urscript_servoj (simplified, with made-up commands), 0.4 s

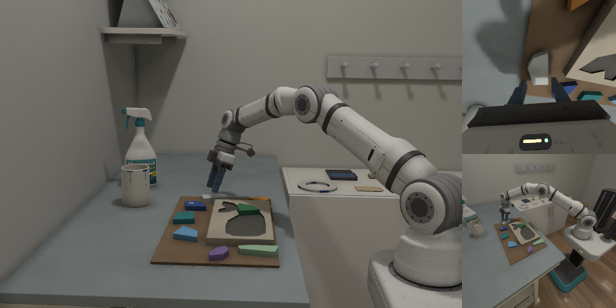R joints 49 59 51 20 65 -80, 597 -519 57, 29 13 -95, -39 92 0, 50. Torso joints 540. Base. Camera 405 1017 509, 8 -97 -22, -100 -9 1
servoj([0.8607, 1.0364, 0.8951, 0.3476, 1.1365, -1.4003])
rq_move(138)
set_torso([0.540])
set_base([0.000, 0.000, 0.0000])

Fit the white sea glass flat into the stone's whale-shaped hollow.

servoj([0.8590, 1.0387, 0.9192, 0.3528, 1.1023, -1.4114])
